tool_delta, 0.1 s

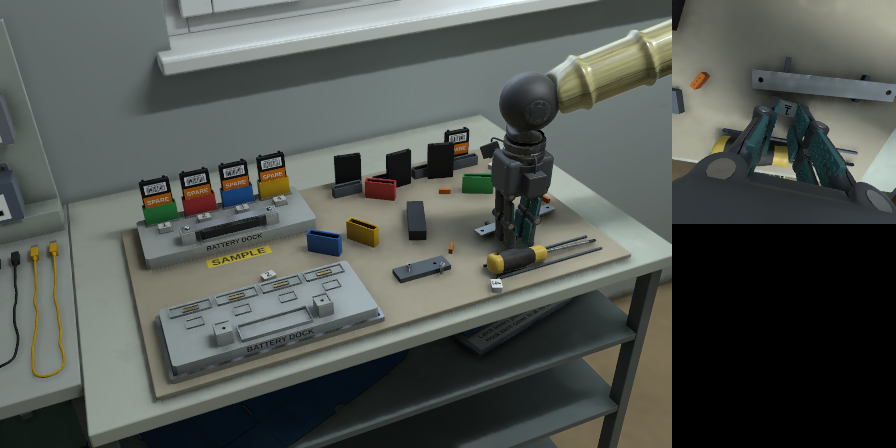R 265 633 946, 0 100 0, 96 0 27, 21. Base. Camera 667, -3 54 84, 100 5 0

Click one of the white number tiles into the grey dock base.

R499497478499500496479 B500500500
